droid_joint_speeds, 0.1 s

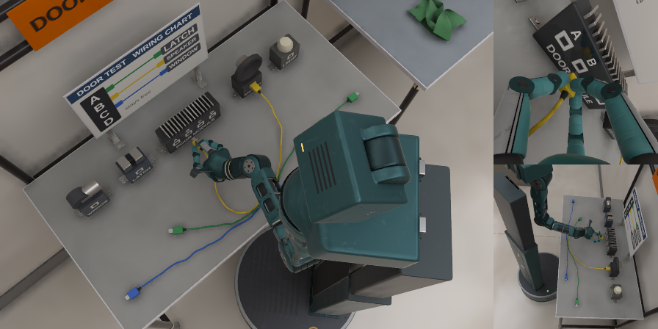R joints 60 -9 98 50 -65 11, 390 -303 64, 67 -64 -38, -46 -76 46, 9, tips 0 -18 151, 0 0 149, -16 9 151. Torso joints 811. Base. Camera 168 225 1445, 5 -33 -94, -99 -11 -1

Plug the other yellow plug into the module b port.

[0.00, 0.03, -0.02, 0.00, 0.00, 0.01, 1.00, 0.000, 0.000, 0.000, 0.000, 0.000, 0.000, 0.000, 0.000, 0.000, 0.000, 0.000, 0.000, 0.00]
